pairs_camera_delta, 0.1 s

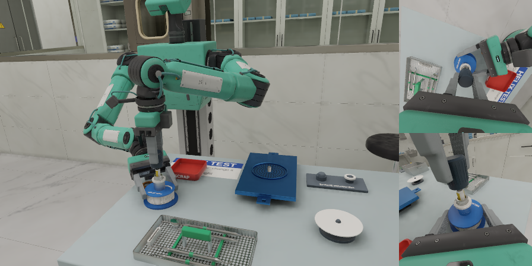R -106 149 764, 42 61 -68, -90 18 -39, 77. L -109 56 727, 4 94 35, 17 -35 92, 32. Base. Camera 419, -5 -94 -33

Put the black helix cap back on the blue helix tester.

R: position x=+0 y=+0 z=+0 rotation rx=+0.1 ry=+0.0 rz=+0.1 grip=-10 | L: position x=+2 y=+13 z=+5 rotation rx=-0.4 ry=-0.4 rz=-0.3 grip=-4 | base forward=+0 left=+0 turn_left=+0.0
